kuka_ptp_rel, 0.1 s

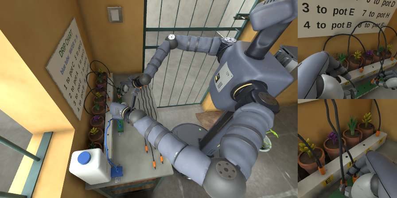R joints 87 13 -115 79 32 -58 151, 691 -6 76, 42 46 -79, 75 -66 1, 1, tips 15 36 124, 16 59 125, 6 45 63, -10 43 55, -22 42 51. L joints 98 58 -112 100 84 -15 70, 620 165 201, 8 -76 -65, -99 -10 -1, 9, tips 15 -30 124, 16 -64 126, 6 -44 74, -10 -40 66, -21 -39 60. Torso joints 660. Base. Camera 445 585 751, 5 -66 -75, -99 -14 6

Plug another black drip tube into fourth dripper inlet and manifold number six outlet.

R: GRIP(0.0)
L: PTP_REL {A1 -0.03, A2 -0.02, A3 0.06, A4 0.02, A5 -0.15, A6 -0.05, A7 0.14}
L: GRIP(8.5)
